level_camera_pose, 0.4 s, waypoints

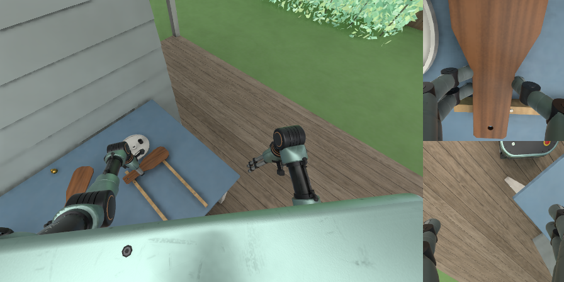R 237 671 264, 0 100 0, -99 0 -10, 126, tips 0 -75 146, 12 74 147, -12 74 147. L -398 874 322, 0 100 0, 72 0 -70, 43, tips 0 30 145, 12 -30 146, -12 -30 146. Base. Camera 917, 0 87 50, 100 0 0
R559668316500600500401500490126t500500500i500500500m500500500 L400718331500600500572500430043t500500500i500500500m500500500 B500500500

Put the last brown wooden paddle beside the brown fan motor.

L401702328504600499560497420028t500475492i500521494m500520495
